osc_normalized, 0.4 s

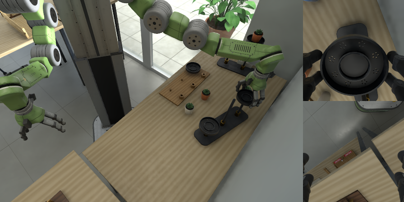R 387 -246 241, 0 0 -100, 0 100 0, 126, tips 18 -74 147, 18 74 147, -18 74 147, -18 -74 147. L 390 700 176, 0 0 -100, 100 8 0, 95, tips 19 57 148, 18 -54 147, -18 -54 147, -18 57 147. Base. Camera 879 108 930, -60 13 -79, 23 97 -2

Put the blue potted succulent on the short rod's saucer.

[0.000, 0.000, 0.000, 0.000, 0.000, 0.000, -1.00, 0.000, 0.000, 0.000, 0.000, 0.000, 0.000, 0.000, 0.000, 0.000, 0.000, 0.000, 0.000, 0.003, -0.017, 0.161, 0.046, -0.003, -0.069, -0.76, 0.000, 0.013, -0.006, 0.000, -0.015, 0.000, 0.000, -0.017, 0.001, 0.000, 0.009, 0.001, 0.000, 0.000, 0.000]
